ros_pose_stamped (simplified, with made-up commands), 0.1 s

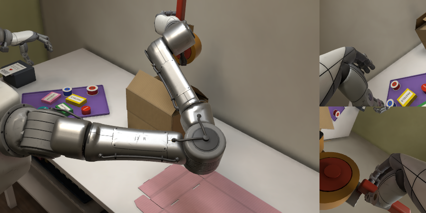R 697 -284 505, 99 -1 -12, 0 100 -5, 16, tips 16 33 134, 24 66 135, 6 65 135, -12 63 131. L 612 290 273, 40 -15 -91, -85 31 -42, 75, tips 11 -5 134, 25 -96 135, 6 -96 135, -11 -97 131. Base. Camera -499 -878 1046, 73 40 -55, 49 -87 1
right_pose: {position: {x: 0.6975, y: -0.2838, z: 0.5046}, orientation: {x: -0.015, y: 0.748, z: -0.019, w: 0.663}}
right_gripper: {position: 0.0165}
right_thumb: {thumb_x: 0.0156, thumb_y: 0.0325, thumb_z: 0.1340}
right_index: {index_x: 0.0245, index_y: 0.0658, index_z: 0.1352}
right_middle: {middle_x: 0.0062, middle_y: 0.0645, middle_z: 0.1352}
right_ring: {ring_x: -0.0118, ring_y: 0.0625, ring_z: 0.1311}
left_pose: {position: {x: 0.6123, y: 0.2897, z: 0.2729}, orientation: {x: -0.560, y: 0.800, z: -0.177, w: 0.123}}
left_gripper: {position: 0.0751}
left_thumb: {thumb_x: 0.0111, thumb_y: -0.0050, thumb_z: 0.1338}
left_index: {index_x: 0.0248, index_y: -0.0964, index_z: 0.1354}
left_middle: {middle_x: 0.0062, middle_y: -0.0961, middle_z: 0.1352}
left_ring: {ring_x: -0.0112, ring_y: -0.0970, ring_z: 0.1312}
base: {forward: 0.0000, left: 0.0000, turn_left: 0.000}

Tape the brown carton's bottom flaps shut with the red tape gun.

right_pose: {position: {x: 0.6970, y: -0.2834, z: 0.5059}, orientation: {x: -0.016, y: 0.748, z: -0.020, w: 0.664}}
right_gripper: {position: 0.0018}
right_thumb: {thumb_x: 0.0136, thumb_y: 0.0605, thumb_z: 0.1230}
right_index: {index_x: 0.0226, index_y: 0.0498, index_z: 0.1292}
right_middle: {middle_x: 0.0060, middle_y: 0.0576, middle_z: 0.1324}
right_ring: {ring_x: -0.0116, ring_y: 0.0576, ring_z: 0.1292}
left_pose: {position: {x: 0.6120, y: 0.2901, z: 0.2730}, orientation: {x: -0.560, y: 0.800, z: -0.177, w: 0.123}}
left_gripper: {position: 0.0755}
left_thumb: {thumb_x: 0.0113, thumb_y: -0.0047, thumb_z: 0.1338}
left_index: {index_x: 0.0253, index_y: -0.0964, index_z: 0.1354}
base: {forward: 0.0203, left: 0.0130, turn_left: -0.103}
